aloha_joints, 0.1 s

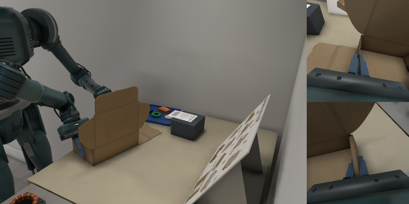R joints 79 16 -121 105 -141 86 -45, 442 -103 878, 53 -29 -79, -48 -88 0, 9. L joints 18 30 -44 100 15 -37 23, 530 87 892, 74 -42 -53, -49 -87 0, 5. Torso joints 490. Base. Camera 896 -818 1408, -25 89 -37, 96 28 3
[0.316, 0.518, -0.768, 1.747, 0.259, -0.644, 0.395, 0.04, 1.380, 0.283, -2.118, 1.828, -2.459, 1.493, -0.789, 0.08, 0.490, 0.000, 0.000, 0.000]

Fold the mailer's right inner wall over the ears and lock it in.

[0.321, 0.516, -0.771, 1.745, 0.265, -0.651, 0.393, 0.26, 1.377, 0.281, -2.115, 1.819, -2.456, 1.494, -0.787, 0.04, 0.490, 0.000, 0.000, 0.000]
